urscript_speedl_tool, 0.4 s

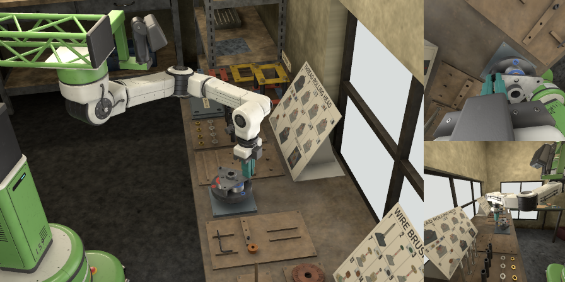R 69 1042 1271, 0 100 0, -62 0 -79, 8. Base. Camera 1962, -3 58 81, 100 5 0

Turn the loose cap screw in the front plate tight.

speedl(in_tool([0.000, 0.000, 0.000, 0.00, 0.00, 0.00]), a=5)
rq_move(205)
set_base([0.000, 0.000, 0.000])
